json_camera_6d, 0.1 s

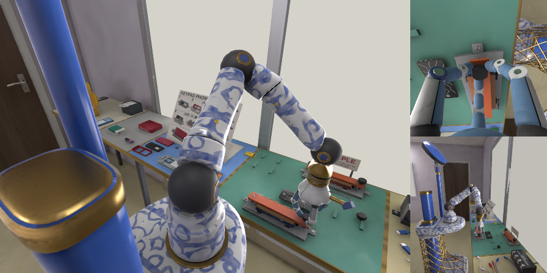R 330 260 689, 3 88 48, -97 14 -21, 22, tips 0 -18 145, 19 10 145, -16 9 145. Base. Camera 623, -3 -88 -48
{"arm": {"position": [0.330, 0.260, 0.689], "rotation": [0.252, 0.456, -0.854, -0.967, 0.142, -0.210], "gripper": 0.022, "thumb": [0.000, -0.018, 0.145], "index": [0.019, 0.010, 0.145], "middle": [-0.016, 0.009, 0.145]}, "base": [0.000, 0.000, 0.000]}

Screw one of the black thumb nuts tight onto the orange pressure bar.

{"arm": {"position": [0.330, 0.259, 0.689], "rotation": [0.269, 0.454, -0.849, -0.963, 0.151, -0.225], "gripper": 0.008, "thumb": [0.000, 0.005, 0.131], "index": [-0.011, -0.009, 0.123], "middle": [0.014, -0.006, 0.123]}, "base": [0.000, 0.000, 0.000]}
